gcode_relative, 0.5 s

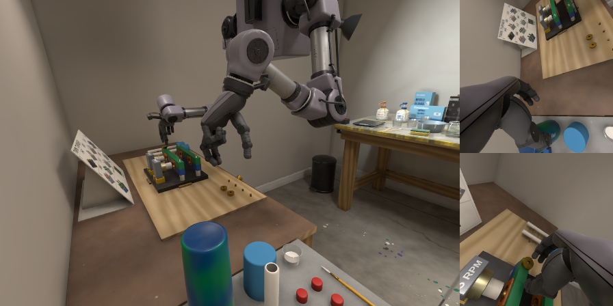R 395 -384 171, 0 0 -100, -13 -99 0, 41, tips 15 19 124, 23 75 126, 5 75 126, -11 40 66, -27 38 59. L 450 343 298, 4 38 -93, -52 80 30, 65, tips 15 -7 125, 24 -86 125, 5 -87 125, -11 -40 66, -27 -37 60. Base. Camera 697 741 466, -50 -81 -32, -84 54 -5

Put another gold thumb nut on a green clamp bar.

T1 G91 G1 X-4.8 Y20.3 Z1.0 A0.0 B0.1 C19.7 S40.9
T2 G91 G1 X0.0 Y0.0 Z0.0 A0.0 B0.0 C0.0 S64.8
